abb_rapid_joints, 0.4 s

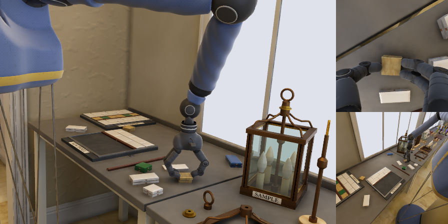R joints 79 84 -123 118 -50 -20 -13, 405 -563 20, 0 1 -100, -65 76 0, 42, tips 0 -35 159, 15 30 160, -15 30 160. Torso joints 855. Base. Camera -726 -1179 553, 83 52 -22, 54 -84 6
MoveAbsJ [79.0,84.1,-122.8,118.4,-50.1,-20.3,-13.1], vmax, fine, tool0;
g_MoveTo 41.9;
Set_thumb [0.0,-34.8,159.2];
Set_index [15.2,29.7,159.6];
Set_middle [-15.2,29.7,159.9];
Set_torso [855.4];
Set_base [0.0,0.0,0.0];

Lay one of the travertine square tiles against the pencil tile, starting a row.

MoveAbsJ [79.4,84.6,-122.3,119.1,-51.1,-20.3,-12.7], vmax, fine, tool0;
g_MoveTo 26.9;
Set_thumb [0.0,-29.7,156.1];
Set_index [15.2,25.7,158.6];
Set_middle [-15.2,25.6,158.0];
